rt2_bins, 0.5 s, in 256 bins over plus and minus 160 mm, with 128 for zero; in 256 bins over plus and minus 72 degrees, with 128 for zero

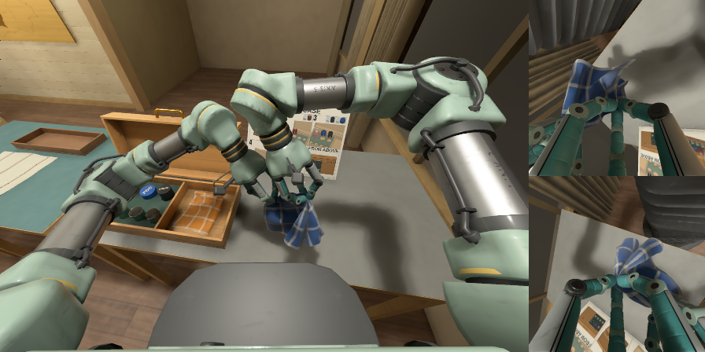R 364 -99 1059, -19 -45 -87, 30 82 -49, 3, tips 0 -10 145, 8 5 144, -8 5 145. L 397 -21 1005, -22 -53 -82, 28 77 -57, 2, tips 0 10 145, 8 -4 144, -8 -4 144. Base. Head 0 46. Camera 107 0 1391, 69 0 -72, -1 -100 0

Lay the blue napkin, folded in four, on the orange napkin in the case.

0 126 114 126 126 130 127 255 128 128 128 128 128 128 128 128 128 126 113 125 125 130 126 255 128 128 128 128 128 128 128 128 128 128 128 128 128 128
